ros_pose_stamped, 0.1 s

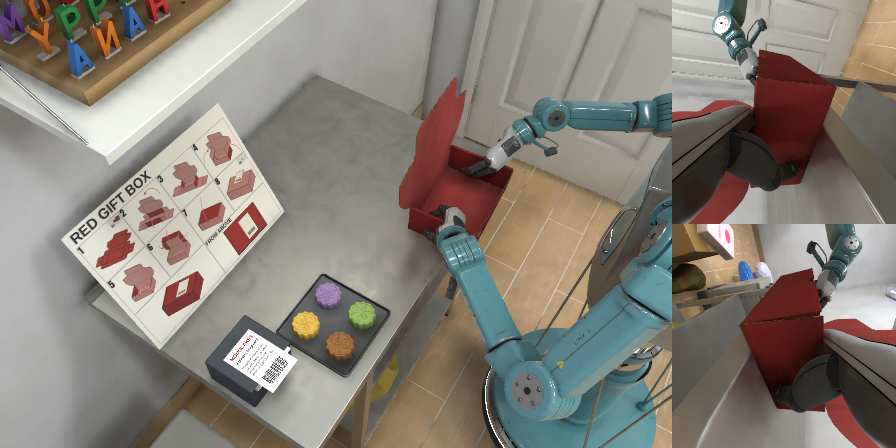R 482 -110 19, 63 13 -77, 1 98 18, 1, tips 11 40 123, 21 55 124, 4 57 125. L 479 113 29, 65 -10 -76, -5 98 -17, 6, tips 16 -38 122, 20 -58 123, 4 -60 123. Base. Camera 205 906 1116, 33 -50 -80, -83 -55 0
right_pose: {position: {x: 0.4824, y: -0.1099, z: 0.0187}, orientation: {x: 0.037, y: 0.939, z: 0.082, w: 0.333}}
right_gripper: {position: 0.0013}
right_thumb: {thumb_x: 0.0113, thumb_y: 0.0397, thumb_z: 0.1229}
right_index: {index_x: 0.0205, index_y: 0.0546, index_z: 0.1243}
right_middle: {middle_x: 0.0045, middle_y: 0.0573, middle_z: 0.1253}
left_pose: {position: {x: 0.4788, y: 0.1131, z: 0.0294}, orientation: {x: -0.053, y: 0.935, z: -0.073, w: 0.342}}
left_gripper: {position: 0.0055}
left_thumb: {thumb_x: 0.0158, thumb_y: -0.0383, thumb_z: 0.1221}
left_index: {index_x: 0.0201, index_y: -0.0582, index_z: 0.1228}
left_middle: {middle_x: 0.0040, middle_y: -0.0596, middle_z: 0.1232}
base: {forward: 0.0000, left: 0.0000, turn_left: 0.000}

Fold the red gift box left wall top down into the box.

right_pose: {position: {x: 0.4818, y: -0.1106, z: 0.0121}, orientation: {x: 0.034, y: 0.936, z: 0.080, w: 0.341}}
right_gripper: {position: 0.0000}
right_thumb: {thumb_x: 0.0152, thumb_y: 0.0540, thumb_z: 0.1179}
right_index: {index_x: 0.0207, index_y: 0.0478, index_z: 0.1211}
right_middle: {middle_x: 0.0046, middle_y: 0.0501, middle_z: 0.1221}
left_pose: {position: {x: 0.4787, y: 0.1129, z: 0.0285}, orientation: {x: -0.053, y: 0.936, z: -0.073, w: 0.341}}
left_gripper: {position: 0.0000}
left_thumb: {thumb_x: 0.0185, thumb_y: -0.0635, thumb_z: 0.1098}
left_index: {index_x: 0.0197, index_y: -0.0439, index_z: 0.1172}
left_middle: {middle_x: 0.0048, middle_y: -0.0514, middle_z: 0.1199}
base: {forward: 0.0001, left: 0.0000, turn_left: 0.000}
